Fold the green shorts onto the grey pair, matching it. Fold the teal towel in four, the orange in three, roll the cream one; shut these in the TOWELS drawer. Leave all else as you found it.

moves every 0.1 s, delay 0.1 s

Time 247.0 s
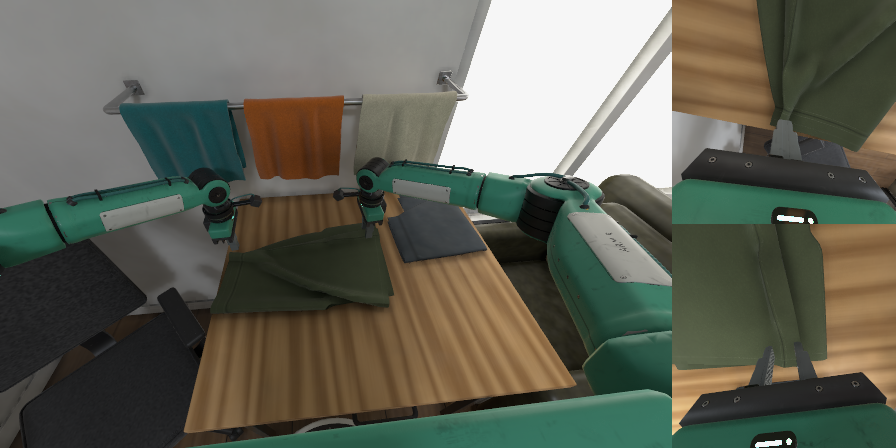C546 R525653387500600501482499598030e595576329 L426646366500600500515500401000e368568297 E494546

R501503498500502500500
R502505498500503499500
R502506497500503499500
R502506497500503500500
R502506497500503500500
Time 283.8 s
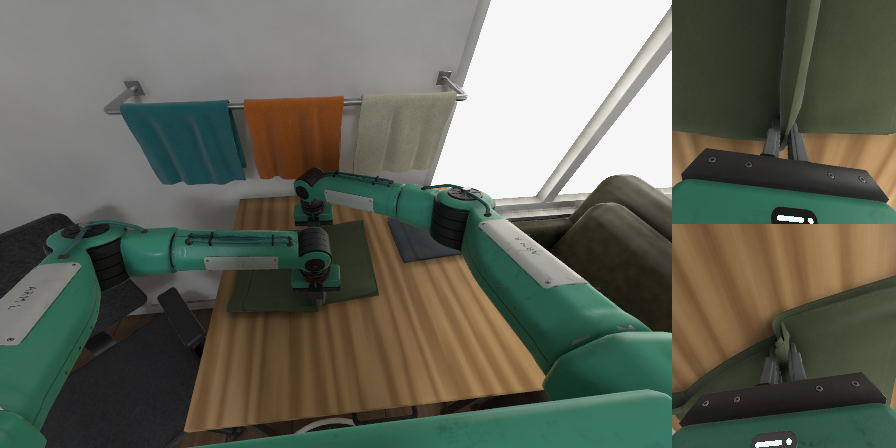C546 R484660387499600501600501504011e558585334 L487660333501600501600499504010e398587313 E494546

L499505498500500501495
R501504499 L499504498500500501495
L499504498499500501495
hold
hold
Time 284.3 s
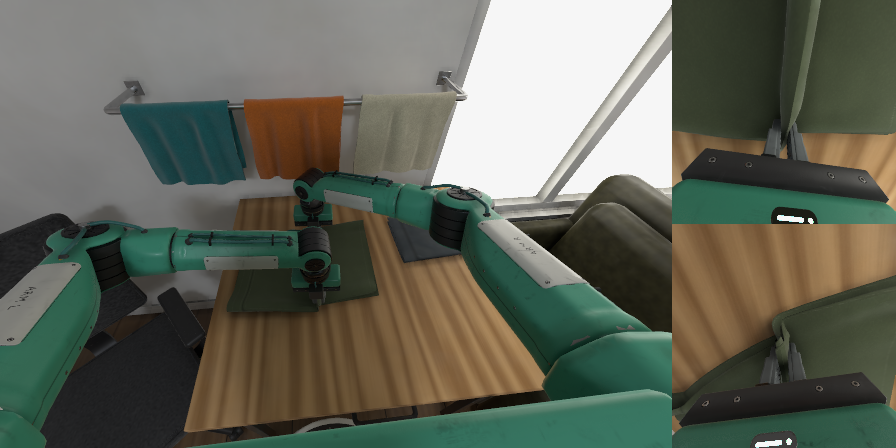C546 R484660387500600501600500504011e557585334 L487660333500600501600500504010e399587313 E494546

R501500499 L499500498
R501495499 L499495498
R501489499 L499490499500500500500
R501483499 L500484499
R501480499 L500480498
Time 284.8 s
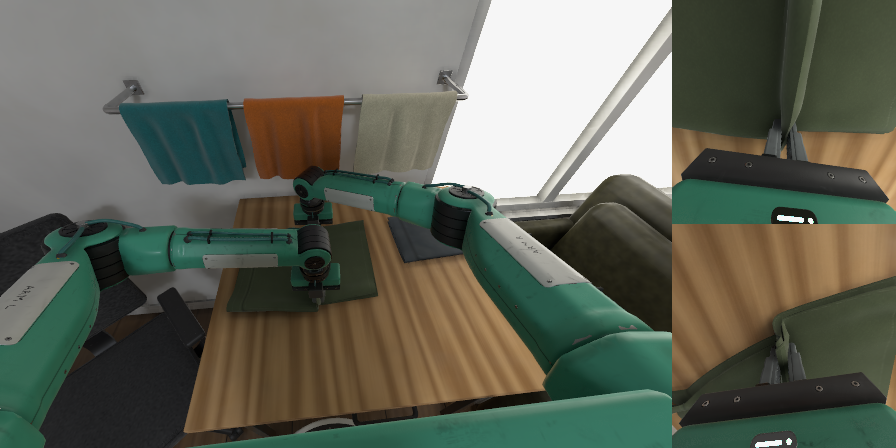C546 R485657386500600501600500504011e559583333 L487657332500600500600500504009e398585313 E494546

R501478499 L500478498
R501477499 L500478499
R500476500 L501477499
R500475499 L501476499e499486503
R501475499 L500476498
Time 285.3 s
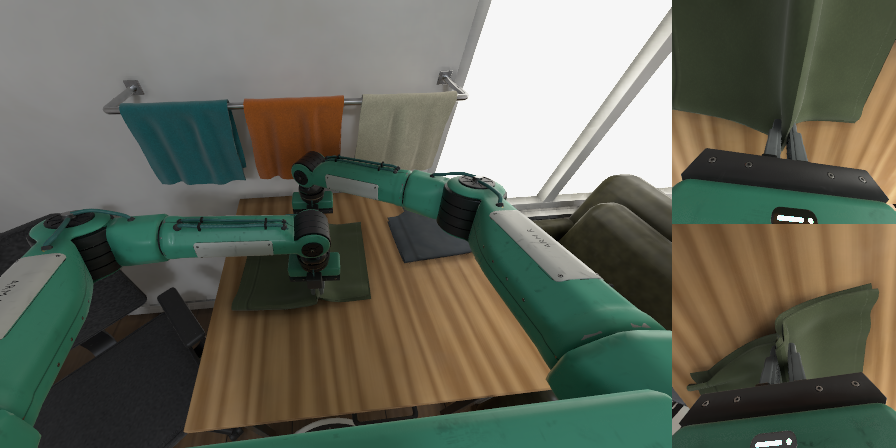C546 R485646387500600501600500504011e561577335 L487645332500600500600500504008e397579314 E494546

R501476499e499487503 L500476499
R501478499e500488502 L500478498
R500480500e499491501 L500480499
R500481500e498492501 L501482499
R500485499e497494501 L501485499
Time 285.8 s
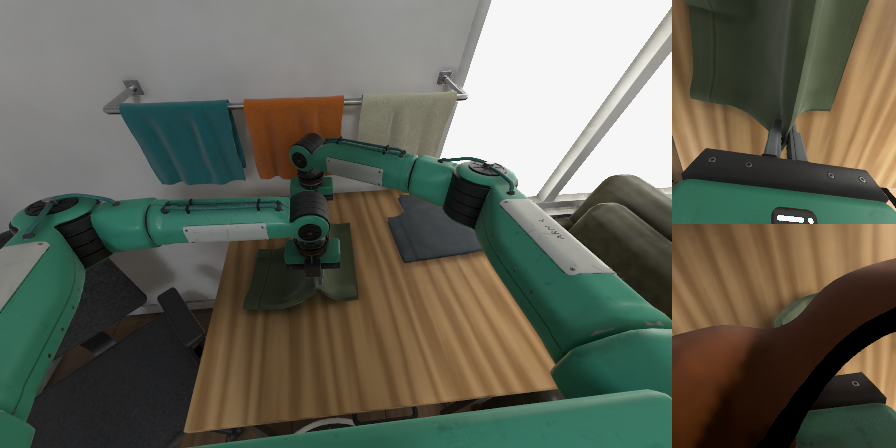C546 R485634387500600501600500504011e562571336 L487634332500600500600500504008e396573315 E494546

R501488499e497496501 L500489498
R501493499e499496500 L500494498
Re498498500
hold
hold
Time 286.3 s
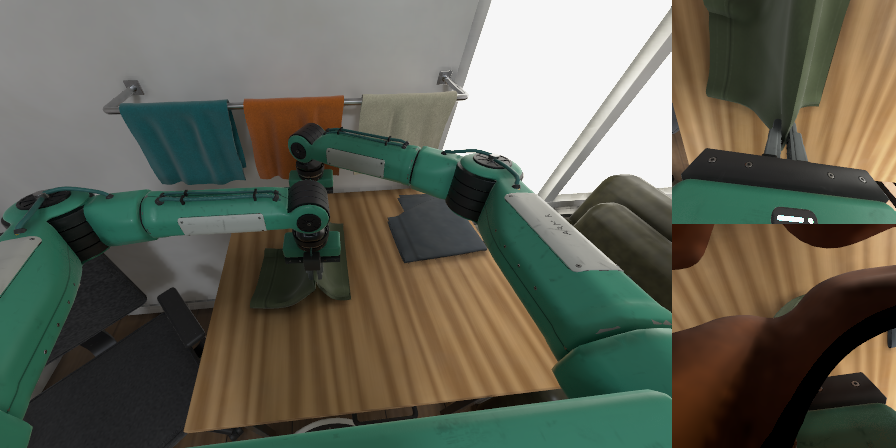C546 R485631387500600501600500504011e563569336 L487630332500600500600500504008e396571315 E494546

R500495499 L501495499500499500500
R499490499501499500500 L501490498
R499485498502499500500 L501485498500499500500
R499482498502499500500 L500482498500499500500
R499479499502499501500 L500480498500499500500
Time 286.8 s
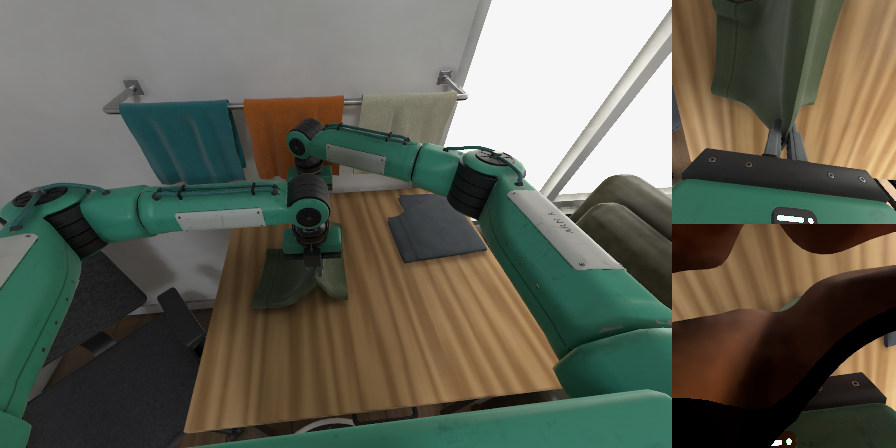C546 R484625386500600503600500505011e563567336 L487625332500600500600500505008e396569316 E494546

R499478498503499501500 L501478498500499500500
R499477498503499500500 L501477498500498500500
R498476498502498500500 L501477498
R497477498502498500500 L501477498500499500500
R498478497503499500500 L501478498500499500500e500487501
